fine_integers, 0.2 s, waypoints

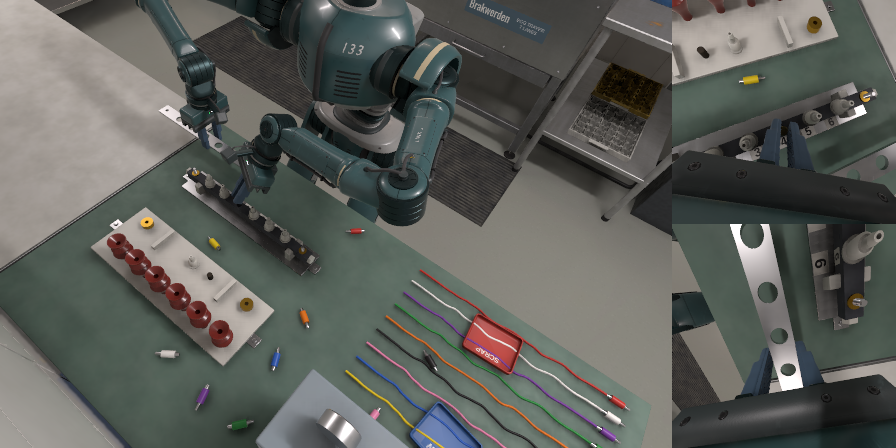R 325 -205 65, 0 0 -100, 100 1 0, 31. L 415 -14 76, 42 -26 -87, -53 -85 0, 10. Base. Camera 780 478 834, -49 -29 -82, -61 78 9
32481,-20517,6464,-22045,-22363,14,3109,41528,-1361,7601,27986,-7958,7353,1023,0,0,0

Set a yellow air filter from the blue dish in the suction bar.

32481,-20512,6511,-22000,-22373,-10,36,41541,-1349,6278,27991,-7950,7357,21,32,-33,-4
